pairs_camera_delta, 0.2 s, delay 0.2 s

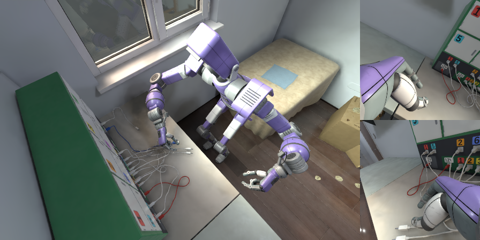R -24 154 1009, 76 55 34, -36 80 -48, 13, tips 15 27 124, 15 66 125, 7 44 74, -10 40 66. L 305 275 801, -75 9 66, 33 -81 49, 12, tips 15 -27 124, 15 -66 126, 7 -43 74, -10 -40 66. Base. Camera 1006, -7 -54 -84

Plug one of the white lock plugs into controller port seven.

R: position x=+14 y=+14 z=+12 rotation rx=-1.4 ry=-6.5 rz=-9.9 grip=-1 thumb thumb_x=+0 thumb_y=+0 thumb_z=+0 index index_x=+0 index_y=+0 index_z=+0 middle middle_x=+0 middle_y=+0 middle_z=+0 ring ring_x=+0 ring_y=+0 ring_z=+0 | L: position x=+0 y=+0 z=+0 rotation rx=+0.0 ry=+0.0 rz=-0.1 grip=+1 thumb thumb_x=+0 thumb_y=+0 thumb_z=+1 index index_x=+0 index_y=+0 index_z=+0 middle middle_x=+0 middle_y=+0 middle_z=+0 ring ring_x=+0 ring_y=+1 ring_z=+0 | base forward=+0 left=+0 turn_left=+0.0
